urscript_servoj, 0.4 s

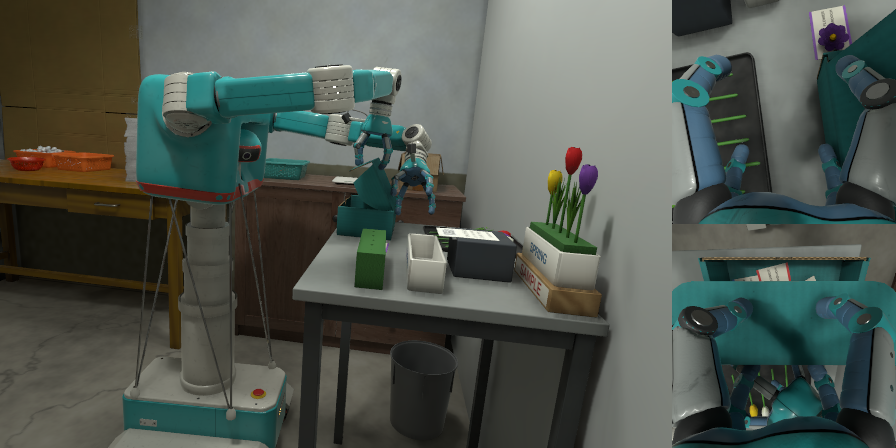R joints 97 28 -65 79 -80 101 -146, 465 -35 964, -10 0 -99, 78 62 -8, 73, tips 0 -43 124, 43 0 123, 0 43 123, -43 0 123. L joints 88 13 -67 40 -62 63 -117, 581 -95 876, -5 -68 -73, -86 -34 39, 110, tips 0 61 123, 62 0 123, 0 -62 123, -61 0 124. Torso joints 350. Base. Camera 444 -1220 1043, -5 98 -21, 100 7 6
servoj([1.6984, 0.4963, -1.1367, 1.3734, -1.3902, 1.7692, -2.5557]) # right
rq_move(108) # right
set_thumb([0.000, -0.043, 0.124]) # right
set_index([0.043, 0.000, 0.123]) # right
set_middle([0.000, 0.043, 0.123]) # right
set_ring([-0.043, 0.000, 0.123]) # right
servoj([1.5278, 0.2197, -1.1766, 0.6978, -1.0897, 1.0964, -2.0352]) # left
rq_move(33) # left
set_thumb([0.000, 0.061, 0.123]) # left
set_index([0.062, 0.000, 0.123]) # left
set_middle([0.000, -0.062, 0.123]) # left
set_ring([-0.061, 0.000, 0.124]) # left
set_torso([0.350])
set_base([0.000, 0.000, 0.0000])

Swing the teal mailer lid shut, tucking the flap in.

servoj([1.7036, 0.5355, -1.1739, 1.5550, -1.5184, 1.6959, -2.4443]) # right
rq_move(123) # right
set_thumb([0.000, -0.038, 0.124]) # right
set_index([0.038, 0.000, 0.123]) # right
set_middle([0.000, 0.043, 0.122]) # right
set_ring([-0.042, 0.000, 0.123]) # right
rq_move(32) # left
set_thumb([0.000, 0.062, 0.123]) # left
set_ring([-0.062, 0.000, 0.123]) # left
